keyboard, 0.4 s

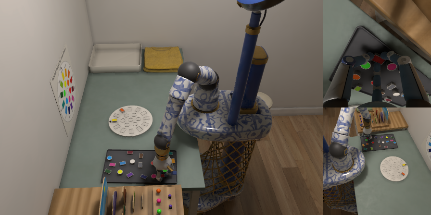R 1 1240 866, 0 100 -1, -99 0 -12, 20, tips 0 -18 146, 16 9 147, -16 9 147. Base. Camera 1262, 0 67 74, 100 0 0

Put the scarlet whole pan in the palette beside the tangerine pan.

> a3 r17 w7 e2 x15
